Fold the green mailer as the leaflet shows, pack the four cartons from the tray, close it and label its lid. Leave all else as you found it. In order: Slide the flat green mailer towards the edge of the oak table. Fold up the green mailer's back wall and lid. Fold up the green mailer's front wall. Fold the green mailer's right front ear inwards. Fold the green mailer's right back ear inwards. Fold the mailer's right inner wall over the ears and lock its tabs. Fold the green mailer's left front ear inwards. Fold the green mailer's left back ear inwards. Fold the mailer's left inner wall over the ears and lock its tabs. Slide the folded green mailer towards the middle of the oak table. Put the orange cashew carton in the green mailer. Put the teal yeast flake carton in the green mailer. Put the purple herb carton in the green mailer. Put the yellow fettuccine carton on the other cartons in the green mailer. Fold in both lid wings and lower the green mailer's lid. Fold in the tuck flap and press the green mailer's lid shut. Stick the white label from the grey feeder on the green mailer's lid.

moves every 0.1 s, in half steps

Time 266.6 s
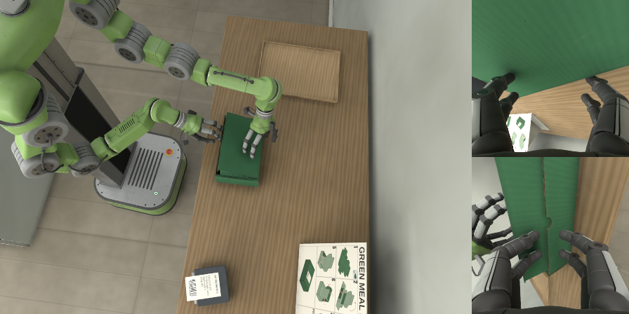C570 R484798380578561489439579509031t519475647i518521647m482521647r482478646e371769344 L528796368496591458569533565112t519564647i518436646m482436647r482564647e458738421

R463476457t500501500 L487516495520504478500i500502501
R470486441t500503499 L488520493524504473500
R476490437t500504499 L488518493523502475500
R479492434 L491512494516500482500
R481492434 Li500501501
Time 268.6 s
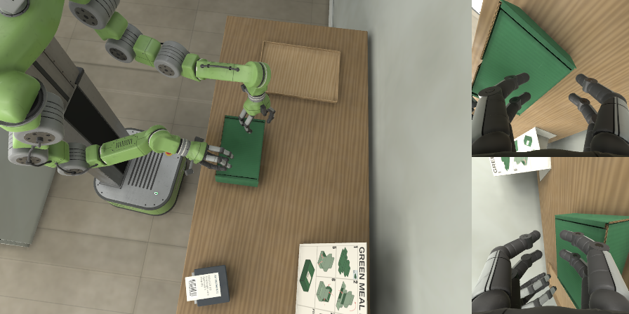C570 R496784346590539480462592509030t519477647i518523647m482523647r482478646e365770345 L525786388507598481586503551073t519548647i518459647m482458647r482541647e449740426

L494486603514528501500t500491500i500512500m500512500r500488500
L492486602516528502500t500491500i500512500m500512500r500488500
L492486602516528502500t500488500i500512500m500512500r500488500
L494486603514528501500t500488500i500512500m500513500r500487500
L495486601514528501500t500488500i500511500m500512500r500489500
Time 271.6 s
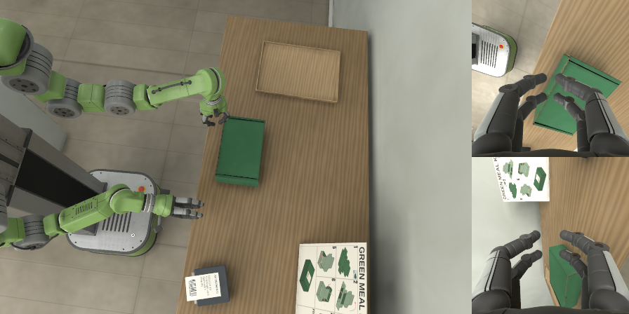C570 R470783300592537493463593503030t519477647i518523647m482523647r482478646e340770279 L483781387502600500596498528012t519514647i518486647m482487647r482514647e408739383

B478426522
B478426522
B478426522
B478427521
B479428521
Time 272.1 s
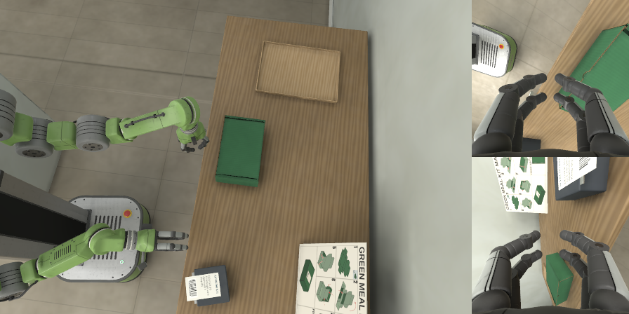C570 R458783274593537500463593501030t519477647i518523647m482523647r482478646e330770243 L465781361502600500594498535012t519514647i518486647m482487647r482514647e390739352

B480431521
B480434520
B481437518
B482441517
B484446516
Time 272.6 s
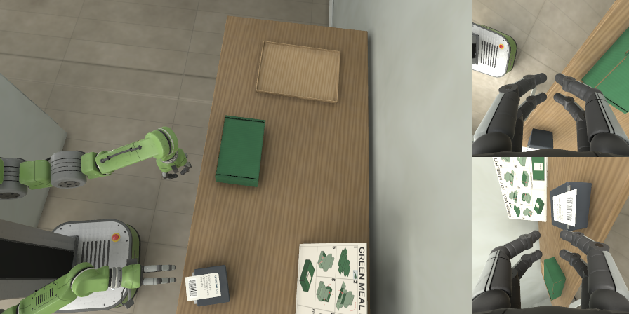C570 R450783249593537506463593498030t519477647i518523647m482523647r482478646e324770211 L451781337502600500591498541012t519514647i518486647m482487647r482514647e377739323

B485450515
B486455513
B488461512
B490467510
B492473508
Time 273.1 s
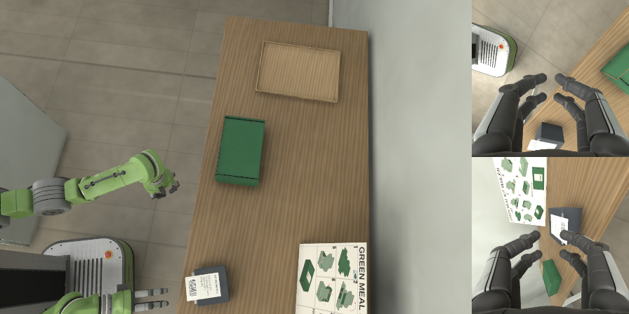C570 R445783233592537511463593496030t519477647i518523647m482523647r482478646e322770189 L442781321502600501589498545012t519514647i518486647m482487647r482514647e369739304

B493479506
B495486505
B497492503
hold
hold
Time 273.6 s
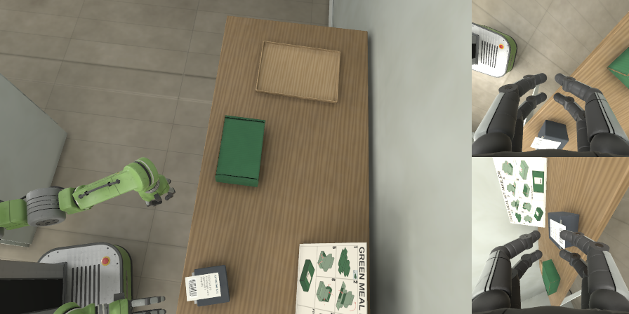C570 R444783229592537512463593496030t519477647i518523647m482523647r482478646e321770182 L439781316502600501588498547012t519514647i518486647m482487647r482514647e366739298

hold
hold
hold
hold
R513522511502500490500
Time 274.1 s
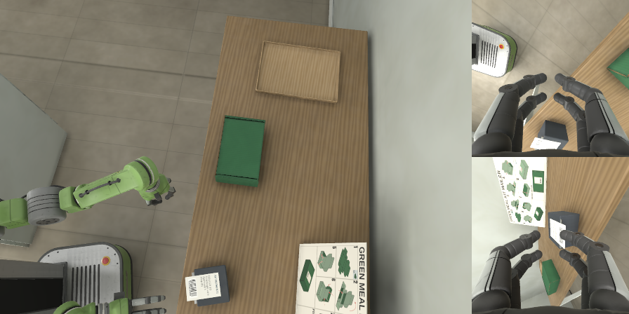C570 R444783229592538512463593496030t519477647i518523647m482523647r482478646e321770182 L440781317502600500588498547012t519514647i518486647m482487647r482514647e366739298

R529546529502500479500
R537562538502498473500
R537560538502498473500
R535564531502498477500
R534560524503498482500
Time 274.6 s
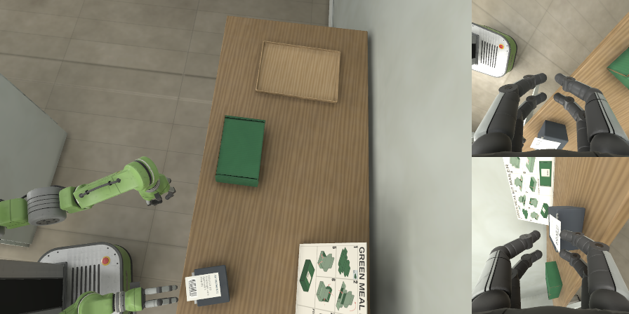C570 R452795236597520512480598497030t519477647i518523647m482523647r482478646e328777186 L440781317502600500588498547012t519514647i518486647m482487647r482514647e366739298

R533538515
R533512509
R535498505
R532500502500500500500
R519500501
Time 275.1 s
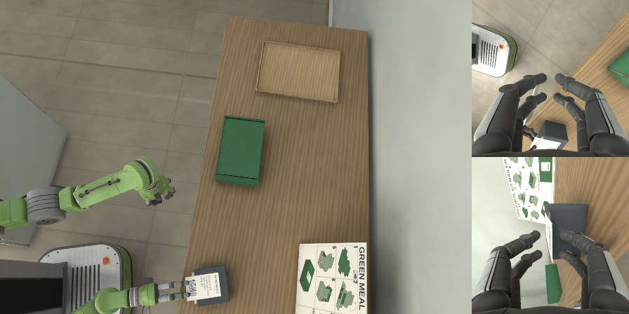C570 R462802240598514513486599498030t519477647i518523647m482523647r482478646e336778191 L440781316502600500588498547012t519514647i518486647m482487647r482514647e366739298

R506498500
hold
hold
hold
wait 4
Rt500505500i500495500m500494500r500504500
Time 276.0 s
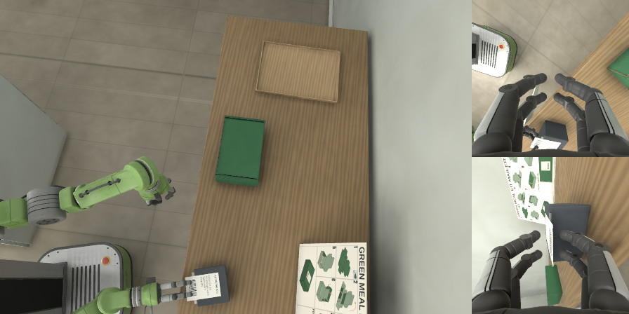C570 R463802240598514513486599498030t519477647i518523647m482523647r482478646e337778192 L440781317502600500588498547012t519514647i518486647m482487647r482514647e366739298

hold
Rt500505500i500495500m500494500r500504500
Rt500505500i500495500m500494500r500504500
Rt500505500i500495500m500494500r500504500
Rt500505500i500495500m500494500r500504501
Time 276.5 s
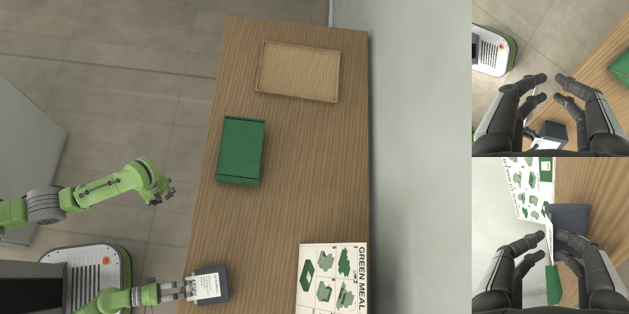C570 R463802240598514513486599498015t519485647i518516647m482514647r482483646e337778192 L440781316502600500588498547012t519514647i518486647m482487647r482514647e366739298

Rt500505500i500495500m500494500r500504501
Rt500505500i500495500m500494500r500505500
Rt500505500i500495500m500494500r500506500
Rt500505500i500494500m500495500r500506500
Rt500505500i500494500r500506500
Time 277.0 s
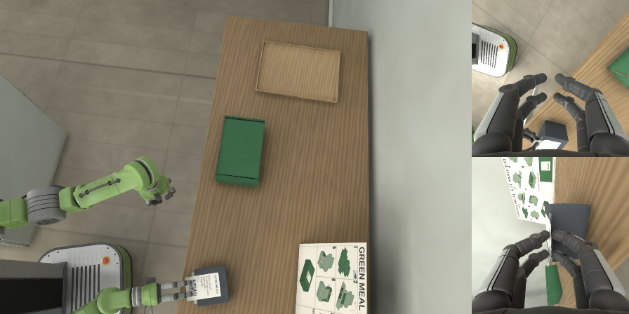C570 R463802240598514513486599498000t519493647i518509647m482506647r482490647e337778192 L440781316502600500588498547012t519514647i518486647m482487647r482514647e366739298

Rt500501499i500498499m500498499r500502499
Rt500508495i500488493m500486492r500513493
R499498497t499516490i500477486m500474484r500523486
Rt499522487i500470481m500468479r500530481
Ri500472482
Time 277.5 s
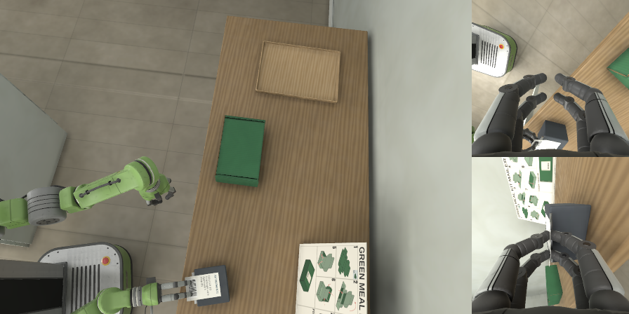C570 R463801240598514513486599498000t518495646i518505645m482504646r482493646e337778192 L440781317502600500588498547012t519514647i518486647m482487647r482514647e366739298

Ri500473483r500528483
Rt500520488
hold
hold
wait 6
R493488497501500503500
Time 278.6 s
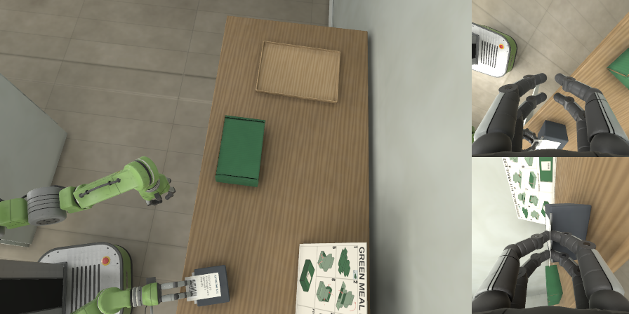C570 R463801240598514513486599498000t518495645i518505645m482504646r482494645e337778192 L440781317502600500588498547012t519514647i518486647m482487647r482514647e366739298

R488466497500500506500
R480450496499500508500
R475446497498500510500
R474450496498500510500
R471452497499500508500
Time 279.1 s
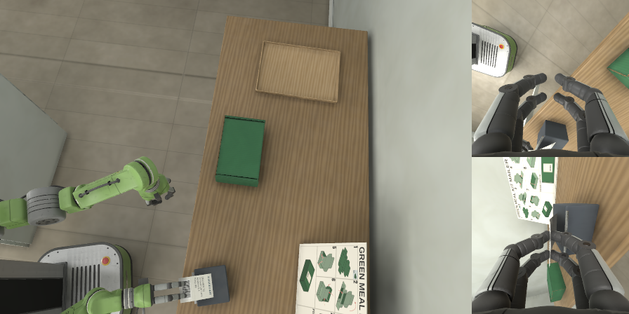C570 R459791239597521513479598497000t518495645i518505645m482504646r482493646e333775190 L439781316502600500588498547012t519514647i518486647m482487647r482514647e366739298

R467456496500500506500
R465458495
R462458493
R462460493
R470468495
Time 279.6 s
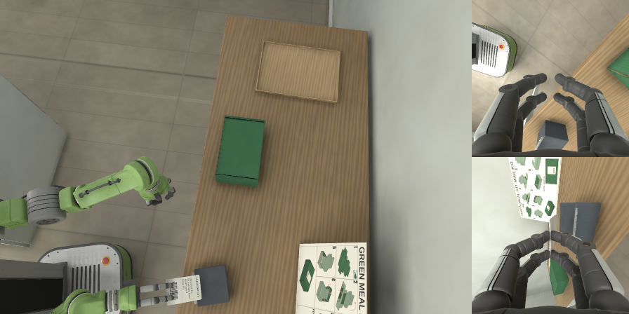C570 R450781238596524513476597497000t518495645i518505645m482504646r482493646e327772185 L440781316502600500588498547012t519514647i518486647m482487647r482514647e366739298

R484484496
hold
hold
hold
hold
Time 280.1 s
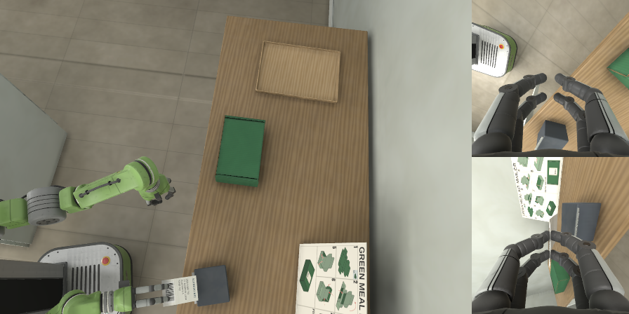C570 R448779238596524513476597497000t518495645i518505645m482504646r482493646e326772185 L440781316502600500588498547012t519514647i518486647m482487647r482514647e366739298

hold
B502504499
B505510497
B508518495
B511525493
B515532491
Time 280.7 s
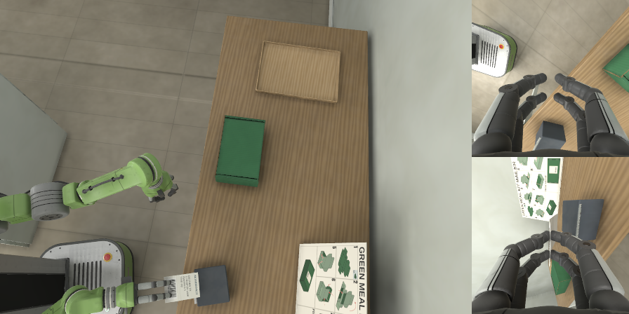C570 R450779240596524512476597497000t518495645i518505645m482504646r482493646e327772191 L442781319502600501589498546012t519514647i518486647m482487647r482514647e369739304

B519538488
B522544486
B524550485
B526554484
B529559482
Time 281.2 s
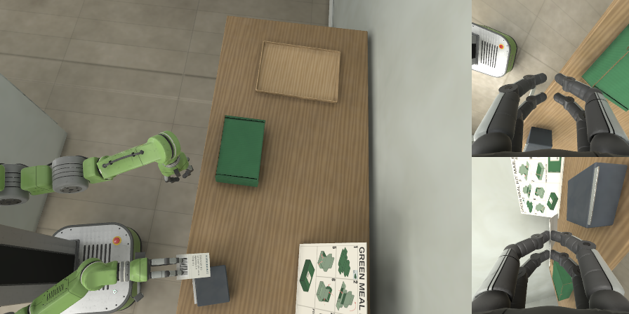C570 R459779259597524507476597498000t518495645i518505645m482504646r482493646e334772214 L455781338502600500591498541012t519514647i518486647m482487647r482514647e381739325

B531562481
B532565481
B532566480
B533568479
B534568479
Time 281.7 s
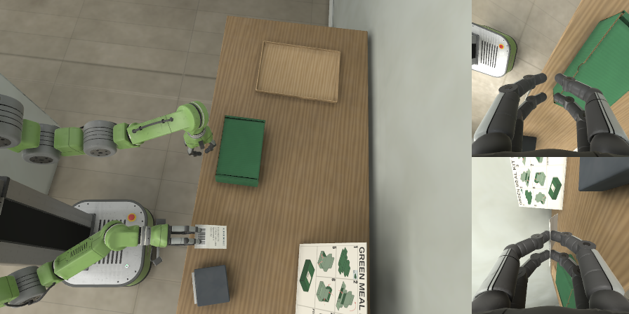C570 R473779283597524500476597500000t518495645i518505645m482504646r482493646e345772247 L475781362502600500594498535012t519514647i518486647m482487647r482514647e400739353

B534568480
B533567480
B532565480
B530562481
B528558483
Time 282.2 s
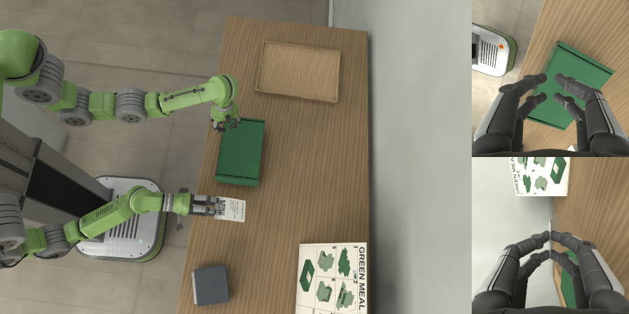C570 R488779304597524494476597501000t518495645i518505645m482504646r482493646e359772279 L495781383502600500596498529012t519514647i518486647m482487647r482514647e421739382

B526554484
B524549485
B521544487
B518538489
B515531491
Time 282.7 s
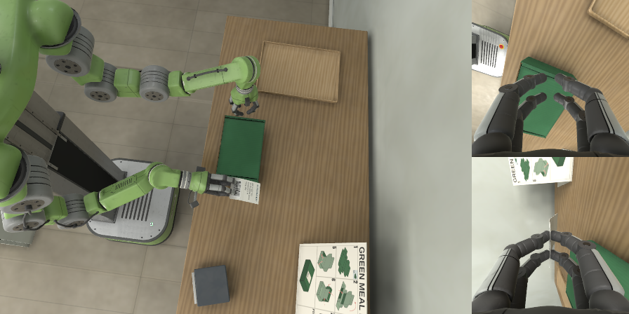C570 R502779323596524489476597503000t518495645i518505645m482504646r482493646e370772302 L513782401502600500597498523012t519514647i518486647m482487647r482514647e438739401

B512524492
B508517495
B505510497
Rt501520488i499473484m499470480r499528483
hold
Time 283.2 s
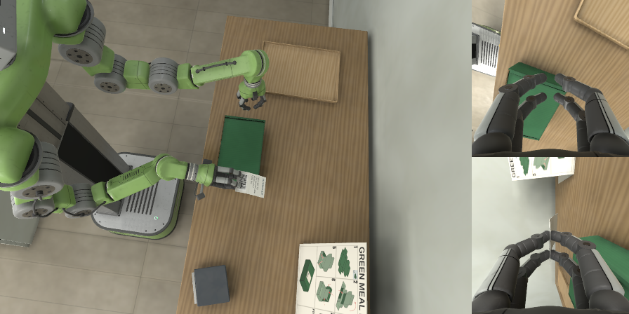C570 R507779328596524487476597503000t519495645i518505645m482504646r482493646e374772309 L519781406502600500598498521012t519514647i518486647m482487647r482514647e443739407

hold
hold
hold
hold
R492504538 L513506477
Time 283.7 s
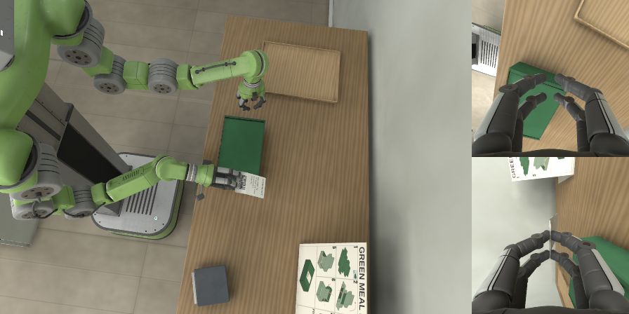C570 R506779327596524487476597503000t519495645i518505645m482504646r482493646e374772309 L519781405502600500598498522012t519514647i518486647m482487647r482514647e443739407

R482510573499502497500 L529514453
R477512592500502496500 L537518439
R479512591500500496500 L536518441
R479512591500500496500 L522510461
R477512592
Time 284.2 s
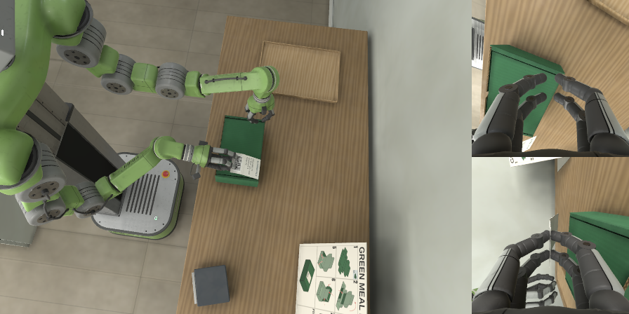C570 R502782348597521486479598503000t519495645i518505645m482504646r482493646e379773311 L527785393501600500598499522012t519514647i518486647m482487647r482514647e451738402

R476512594500500496500
R478510588
R486506557
R495502519500500500500
hold
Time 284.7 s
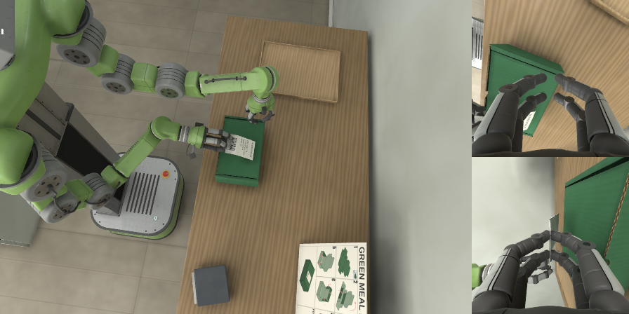C570 R498784365597519485481598502000t519495645i518505645m482504646r482493646e385774317 L527785394502600500598498522012t519514647i518486647m482487647r482514647e450738402

hold
hold
hold
hold
hold
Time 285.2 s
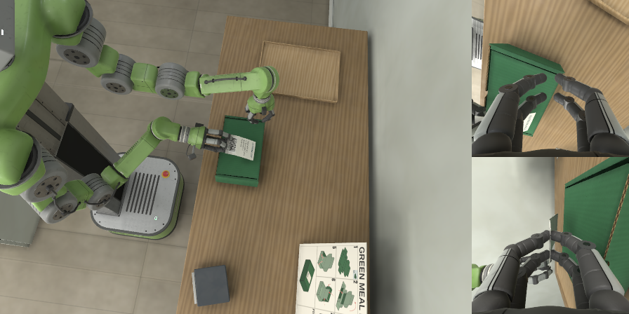C570 R498784365597519485481598502000t519495645i518505645m482504646r482493646e385774317 L527785393502600500598498522012t519514647i518486647m482487647r482514647e450738402

hold
R501504498 L494500476
R501508496 L492502454
R503510497 L490502442
R503510497 L490502442
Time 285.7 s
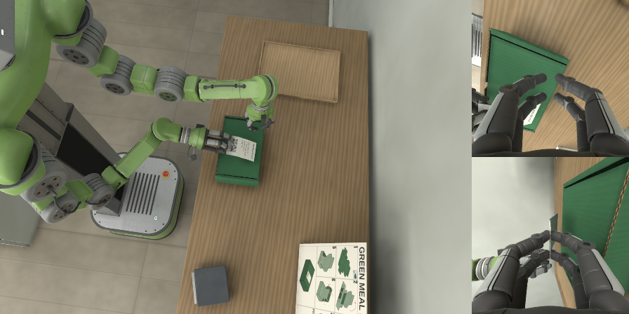C570 R499786364597519485481598502000t519495645i518505645m482504646r482493646e385774317 L526786385502600500598498521012t519514647i518486647m482487647r482514647e450738399

R504510500500498500500 L492502443
R503510499 L492504445
R503510499 L492504445
R503512499 L492504445
R500512500 L492506445
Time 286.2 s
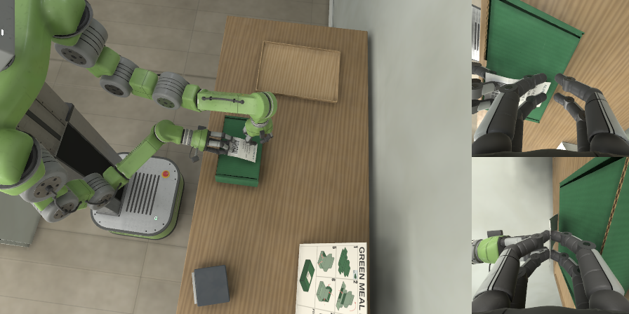C570 R500789364597519486481598502000t519495645i518505645m482504646r482493646e386774318 L524787371502600500598498522012t519514647i518486647m482487647r482514647e450737392

R498512499 L492510445
R498512499 L492520450
R498510499 L493528458
R498506499 L492532476
L497530490
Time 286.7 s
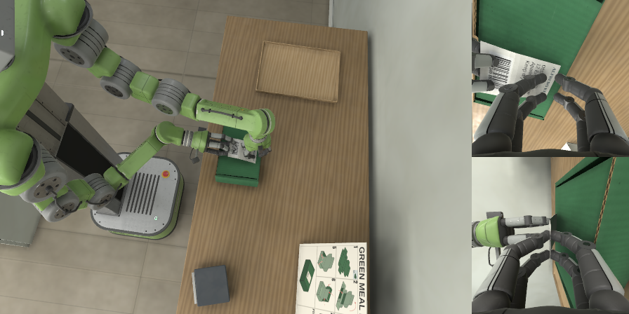C570 R500792364597519486481598502000t519495645i518505645m482504646r482493646e386775318 L523794361502600500598498522012t519514647i518486647m482487647r482514647e450739387

L498530499
L499528502
L497518501
hold
hold
Li500499501
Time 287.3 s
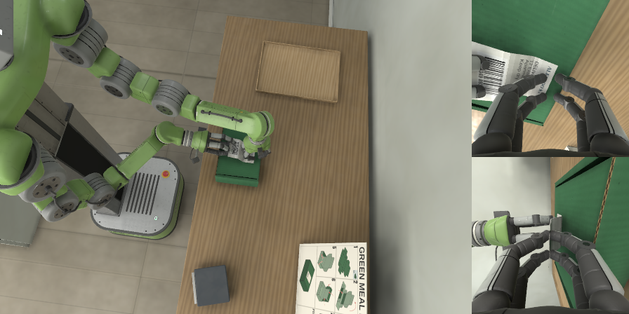C570 R500792364597520486481598502000t519495645i518505645m482504646r482493646e386774318 L523797361502600500598498522011t519514647i518487646m482487646r482514646e450740387

Rt499516491i500479488m500476486r500521488 L497510501m500499501
Rt500506498i500493497m500491496r500508497 Lt499500500
Rt500499500i500501500m500501500r500499500
Rt500499500i500501500r500499500
Rt500499499i500502499m500502499r500499499 Li500498501m500498501
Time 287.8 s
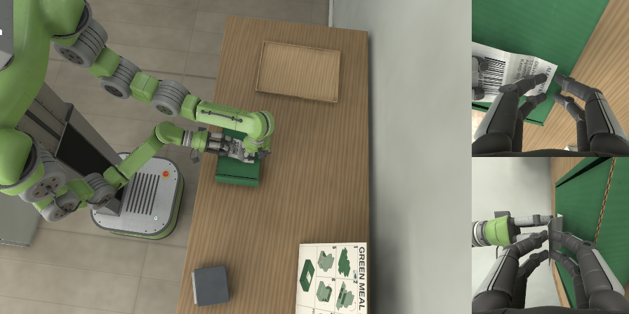C570 R500791364597519486481598502000t519492646i518506646m482505646r482491646e386774318 L523797361502600500598498521011t518514647i518487646m482487646r482514646e450740387

Rt500499499i500502499m500502499r500498499
Rt500495499i500507500m500508500r500494500
Rt500493500i500510501m500510501
Ri500512502m500511502r500496501
Rt500498501i500512502m500509501
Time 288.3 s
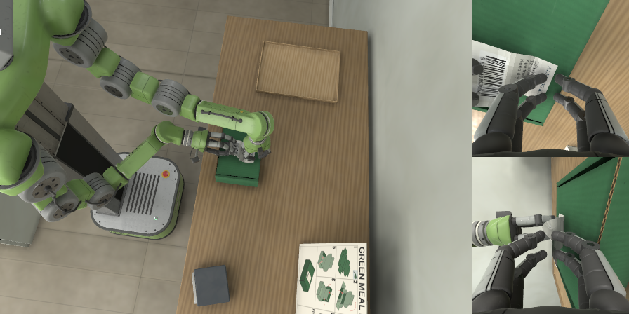C570 R500791364597519486481598502010t519485646i518510645m482514646r482486646e386774318 L523797361502600500598498521011t518514647i518487646m482487646r482514646e450740387

Ri500512502m500507501
Ri500511502 Lt501501499
R493508502i500511501 Lm500497501r500501500
R468502505 Lt501500500i500497502
R440496504i500510501m500501501 Lt500500501
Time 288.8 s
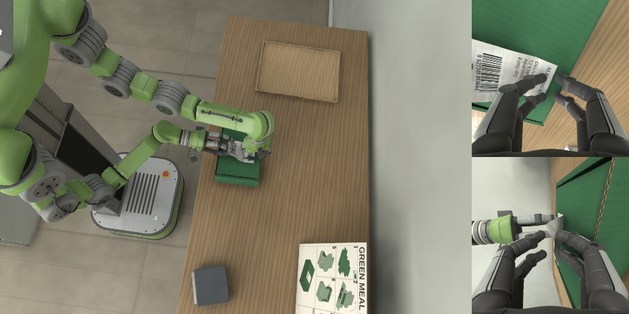C570 R496791365597520486480598502017t519485646i518518646m482520647r482486646e385774317 L523797361502600500598498521012t519514646i518486646m482486646r482514646e450740387

R434490482m500499500
R446482457i500502501m500496500
R461482435i500495499m500496499 Lm500498502
R471482426i500493499 L496508500
R479484423501502498500i500494499m500498500 L496494500t499499500
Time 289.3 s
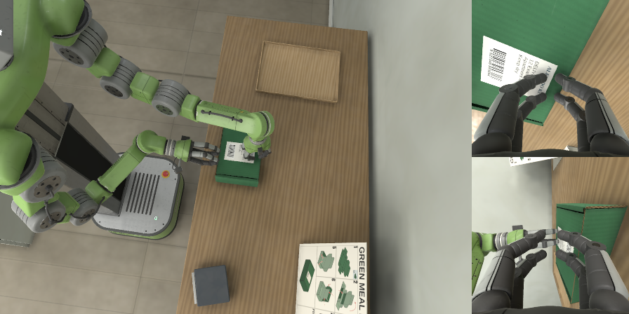C570 R485787352597519486481598502017t519485647i518518647m482516646r482486646e374774305 L523797361502600500598498522012t519514647i518487647m482486647r482514646e450740387

R483486422i500496500 L493482502
R486488421 L477476504
R486488421 L456480508i500501499m500501499
R486488421 L442492510
R488490422 L447506509i500502499
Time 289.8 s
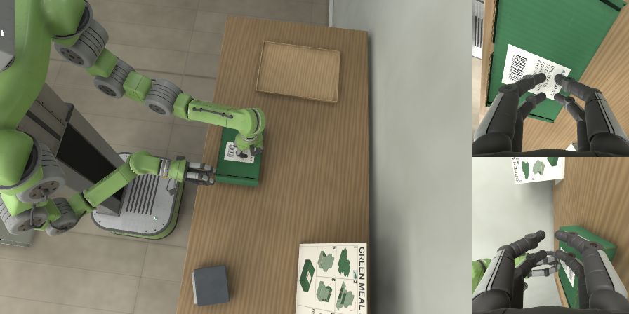C570 R483784333597519486481598503014t519485647i518515647m482515647r482486646e360770296 L516794362502600500598498522012t518513647i518485647m482485647r482514646e443742389

R490490421 L466522504t501501500
R493492426 L488532502
R496496451 L499526502
L501508503
L499494502
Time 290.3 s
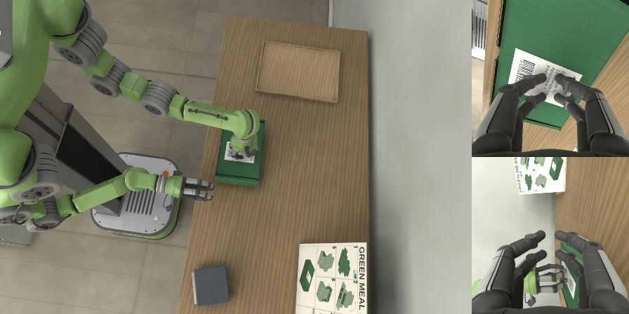C570 R481783319597519486481598503014t519485647i518515647m482515647r482486646e349766298 L512797362502600500598498521012t519514647i518486647m482486647r482514646e440745390

L495480502r500499500
R499498502 L476474506
L456480508
L442494510
L445506508
